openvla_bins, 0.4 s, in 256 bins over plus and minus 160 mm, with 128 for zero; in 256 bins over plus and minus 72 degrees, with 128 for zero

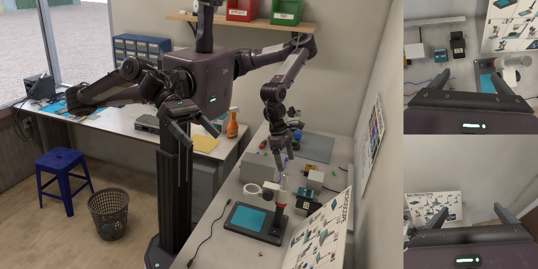R 1 7 804, 65 68 -34, -59 17 -79, 110. L 332 109 1242, 27 93 24, -57 36 -74, 98. Base. Camera 904, 3 -89 -46

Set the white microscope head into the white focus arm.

128 128 128 128 128 128 255 198 122 178 129 134 132 227 128 128 128
